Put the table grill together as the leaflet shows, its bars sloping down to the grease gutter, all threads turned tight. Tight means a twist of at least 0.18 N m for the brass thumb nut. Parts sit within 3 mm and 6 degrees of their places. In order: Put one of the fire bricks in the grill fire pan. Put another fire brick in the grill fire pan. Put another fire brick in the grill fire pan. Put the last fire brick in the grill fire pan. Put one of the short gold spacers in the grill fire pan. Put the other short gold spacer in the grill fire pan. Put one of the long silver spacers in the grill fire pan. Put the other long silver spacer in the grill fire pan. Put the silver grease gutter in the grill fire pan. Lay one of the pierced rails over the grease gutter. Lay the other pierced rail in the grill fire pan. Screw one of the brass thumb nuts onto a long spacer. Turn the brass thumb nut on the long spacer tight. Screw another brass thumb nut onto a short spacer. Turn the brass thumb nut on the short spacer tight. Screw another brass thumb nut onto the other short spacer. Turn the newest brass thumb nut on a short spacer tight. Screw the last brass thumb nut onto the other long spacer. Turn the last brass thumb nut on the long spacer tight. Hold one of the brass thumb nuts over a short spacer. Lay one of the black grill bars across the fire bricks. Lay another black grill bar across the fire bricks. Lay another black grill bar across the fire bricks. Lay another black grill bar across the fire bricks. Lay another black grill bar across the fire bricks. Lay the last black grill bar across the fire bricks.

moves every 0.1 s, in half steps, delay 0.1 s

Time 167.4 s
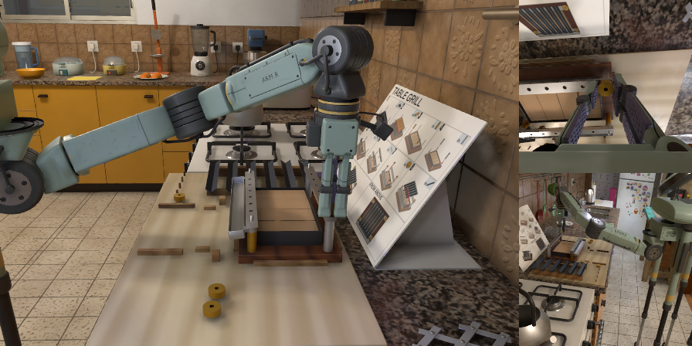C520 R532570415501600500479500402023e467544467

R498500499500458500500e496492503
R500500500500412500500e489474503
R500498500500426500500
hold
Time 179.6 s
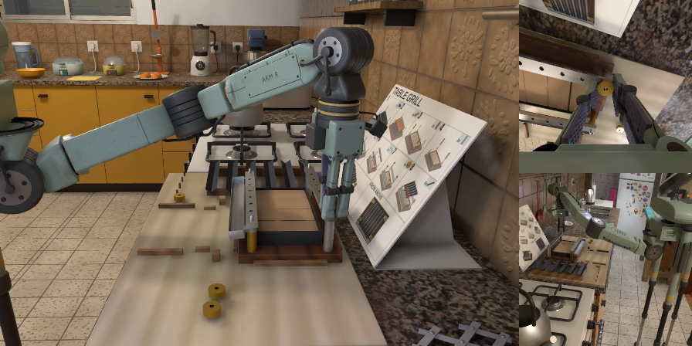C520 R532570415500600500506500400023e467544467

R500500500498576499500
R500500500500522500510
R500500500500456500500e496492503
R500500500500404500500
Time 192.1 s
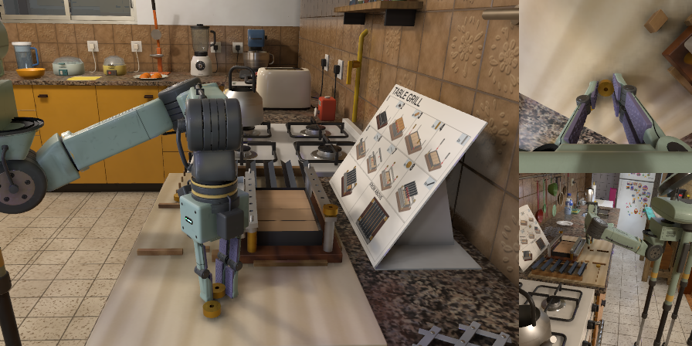C520 R486592388500600500577500564023e463541475

R501464503500494500500e490474497
R504448509500476500500
R509444518500454500500e490484506
R514446525500434500500e492492511
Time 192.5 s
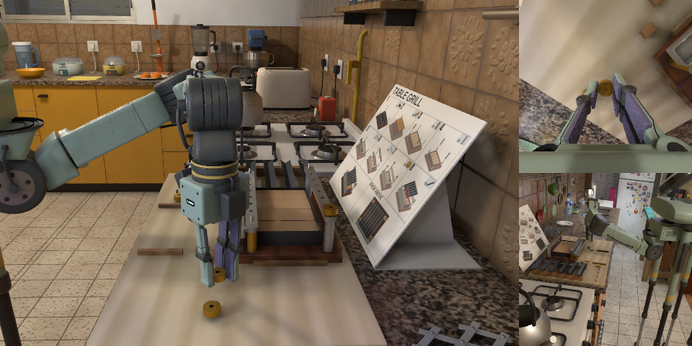C520 R487583389500600500565500576023e461536475

R515454531500424500500e486482513
R515460531502418501500e484478514
R515464533502416501500e488488514
R517470532500416500500
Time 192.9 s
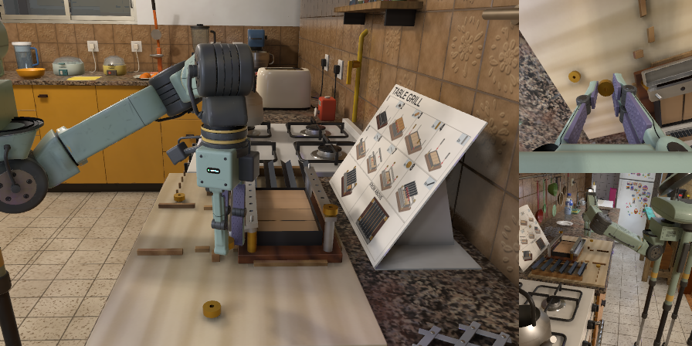C520 R490574396500600500515500599023e459533478

R518474534500414500500
R516474533500414500500e487492516
R515476533502414501500e488492514
R517478532502414501500e488492514
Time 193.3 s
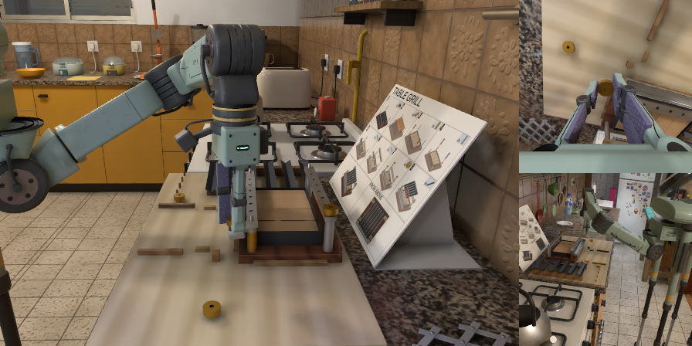C520 R493569402500600500456500590023e456531481

R516478533500414500500e491496513
R516482533501414498500
R516486533500414500500e488496514
R515494531502418501500e493502514
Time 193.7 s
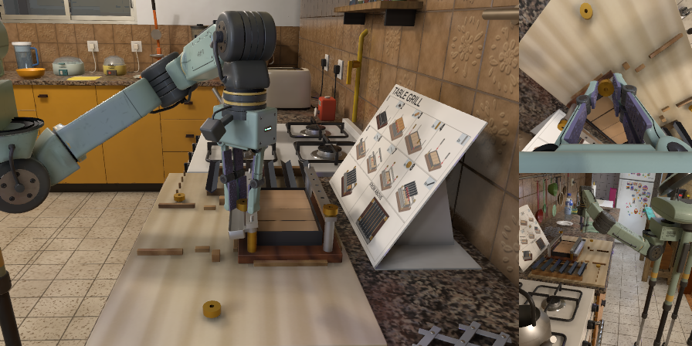C520 R496565409500600500412500548023e453529484

R514504530500424500500
R511516522500446500500
R507522513500466500500
R503516504
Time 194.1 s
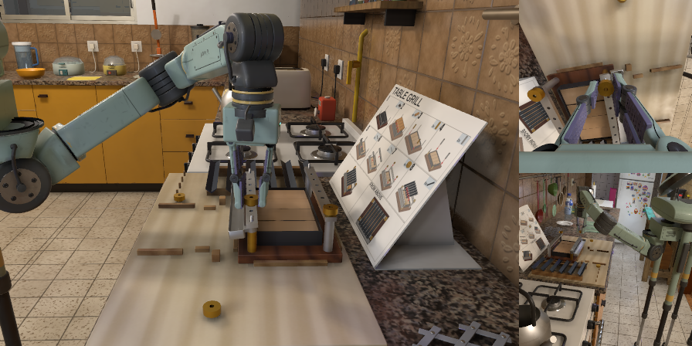C520 R499567414500600500400500509023e452530487

R500508500501496498500
hold
R500500500500500500500
hold
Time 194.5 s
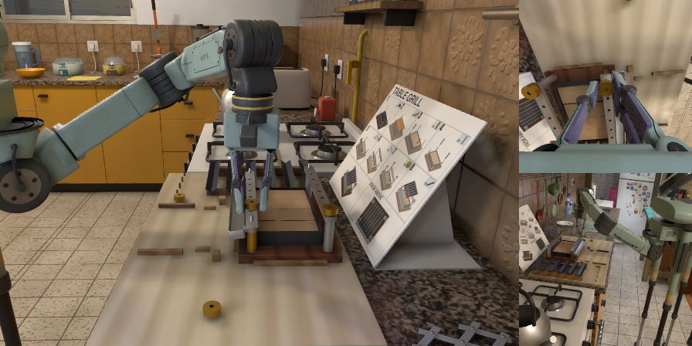C520 R499568414501600500400501507023e451530488

R500504500
R500508500
R499512502
R501512503
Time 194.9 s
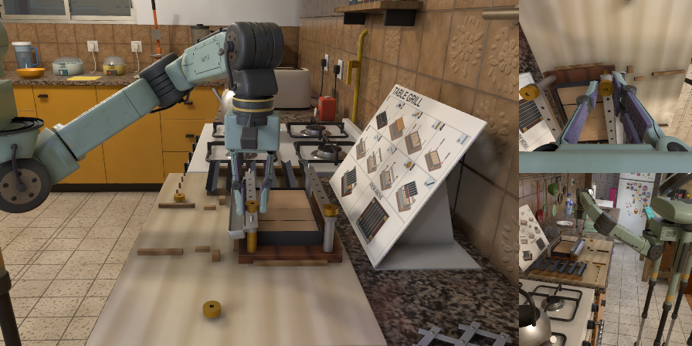C520 R499570414500600500400500507023e452531488

R500512500
R501512498
R500512500
R500512500
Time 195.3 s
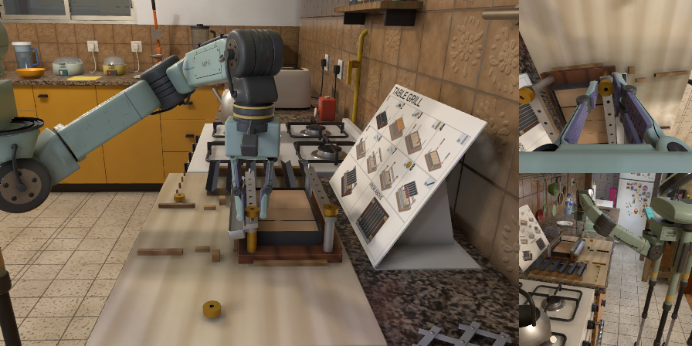C520 R499572414500600500400500507023e452532489

R500510500
hold
R500500500
hold
hold
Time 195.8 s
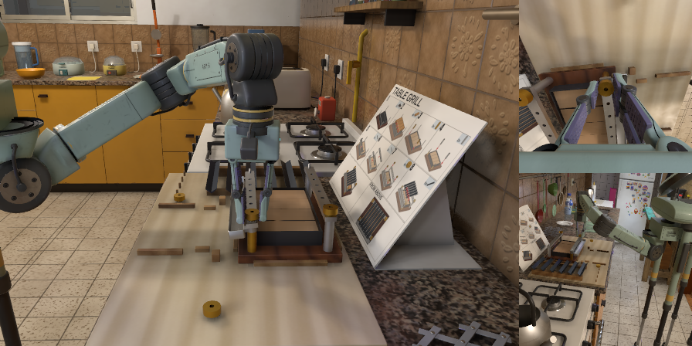C520 R499573414500600500400500507023e452532489

hold
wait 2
R500500500500548500500
R500500500500598500500
R500500500500622500500e521538500
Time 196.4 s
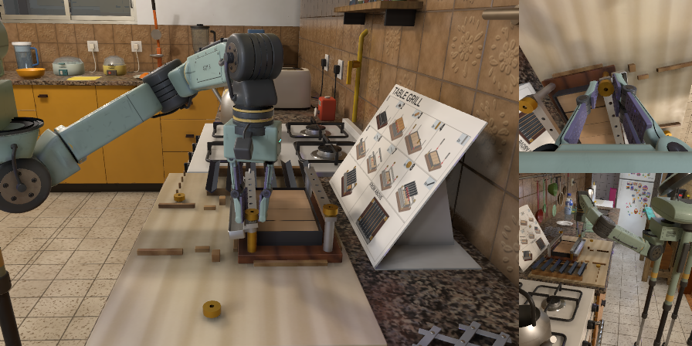C520 R499573414500600500408500539023e454536489

R500500500500624500500
R500500500500626500500e510520498
R500500500500624500500e503508499
R500500500500624500500e497496501
